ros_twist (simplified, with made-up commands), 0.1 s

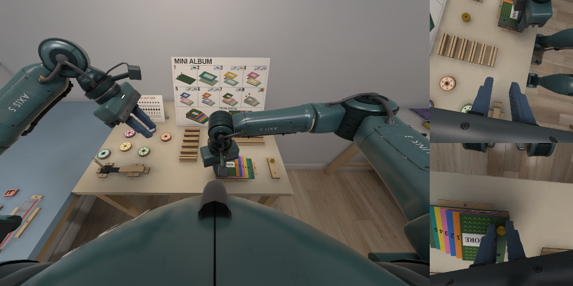R 366 -14 842, 0 0 -100, -30 95 0, 15. L 405 191 1002, 0 -43 -90, -100 0 0, 26. Base. Head 0 50. Camera 106 0 1295, 64 0 -76, 0 -100 0

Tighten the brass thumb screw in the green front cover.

right_twist: {linear: {x: 0.000, y: 0.000, z: 0.000}, angular: {x: 0.00, y: 0.00, z: -2.02}}
right_gripper: {position: 0.009}
left_twist: {linear: {x: 0.000, y: 0.000, z: 0.000}, angular: {x: 0.00, y: 0.00, z: 0.00}}
left_gripper: {position: 0.026}
cmd_vel: {linear: {x: 0.000, y: 0.000}, angular: {z: 0.00}}
head: {pan: 0.00, tilt: 0.00}
